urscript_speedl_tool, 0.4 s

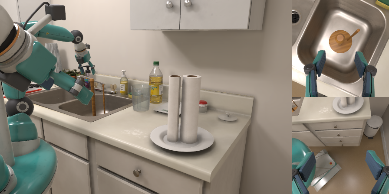R -152 112 428, 32 65 69, 85 12 -51, 96. L -348 224 1340, 10 88 46, 98 0 -21, 60. Camera 449, 0 27 96, 100 0 0

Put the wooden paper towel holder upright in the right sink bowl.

halt
